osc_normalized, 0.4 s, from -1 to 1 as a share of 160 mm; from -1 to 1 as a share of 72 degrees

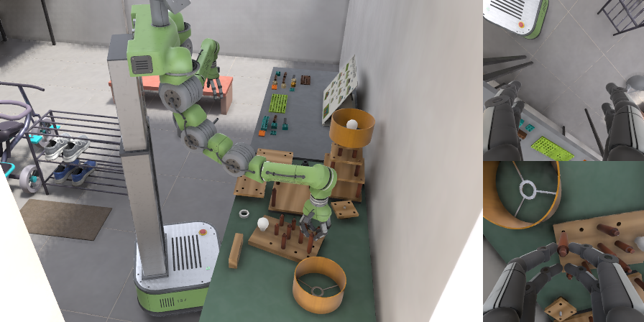R 501 -526 133, 0 0 -100, -73 68 0, 14, tips 18 -15 147, 18 15 146, -18 8 145, -18 -9 145. L 263 542 176, 0 0 -100, -37 93 0, 126, tips 18 74 147, 18 -74 147, -18 -74 147, -18 74 147. Base. Camera 48 -1525 1228, 15 79 -59, 98 -18 1

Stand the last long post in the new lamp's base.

[0.130, 0.272, 0.227, 0.000, 0.000, 0.000, 1.00, 0.000, -0.018, 0.006, 0.000, 0.020, 0.006, 0.000, 0.019, 0.005, 0.000, -0.019, 0.006, 0.000, -0.002, 0.001, 0.000, 0.000, 0.000, -1.00, 0.000, 0.000, 0.000, 0.000, 0.000, 0.000, 0.000, 0.000, 0.000, 0.000, 0.000, 0.000, 0.000, 0.000, 0.000]
